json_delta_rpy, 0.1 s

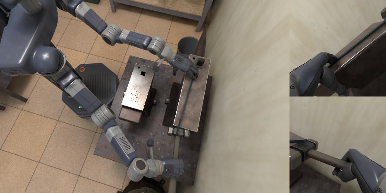R 611 -638 812, 45 18 -88, 88 -27 39, 0, tips 11 44 117, 22 25 113, 6 41 78, -10 38 71, -24 37 65. L 694 -222 822, 33 -17 -93, -82 43 -38, 96, tips 15 12 123, 21 -107 124, 4 -106 126, -13 -107 122, -28 -103 103. Camera 447 -604 1646, 3 32 -95, 100 -8 0

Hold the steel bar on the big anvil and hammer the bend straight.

{"right": {"position": {"x": 3.5, "y": -1.7, "z": -0.6}}, "left": {"position": {"x": -2.4, "y": 0.8, "z": 0.3}}}
